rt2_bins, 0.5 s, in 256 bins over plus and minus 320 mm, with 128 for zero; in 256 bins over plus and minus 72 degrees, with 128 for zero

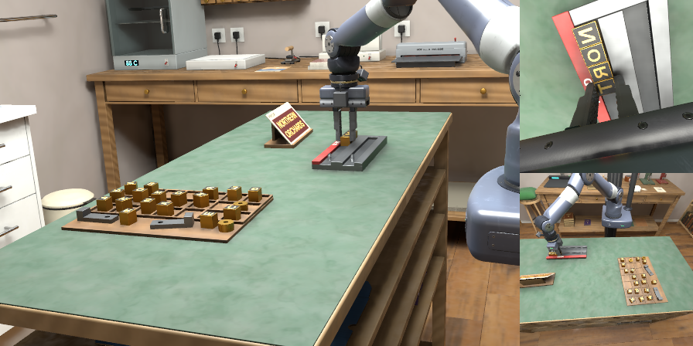R 540 -379 899, -1 0 -100, -100 -8 1, 23. Base. Camera 13 1096 1243, 45 -86 -26, -89 -45 -6

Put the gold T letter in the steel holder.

0 128 128 128 128 128 129 178 128 128 128
